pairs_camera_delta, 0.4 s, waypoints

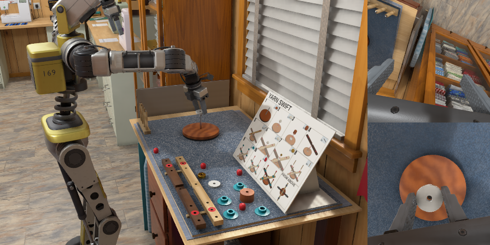R 77 -57 1822, 25 80 54, 62 29 -72, 41. L -326 -452 1981, 26 84 47, -43 -34 84, 110. Base. Camera 778, -2 -92 -39

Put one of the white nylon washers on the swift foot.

R: position x=+2 y=+18 z=+7 rotation rx=+0.0 ry=+0.0 rz=-0.1 grip=-10 | base forward=+0 left=+0 turn_left=+0.0
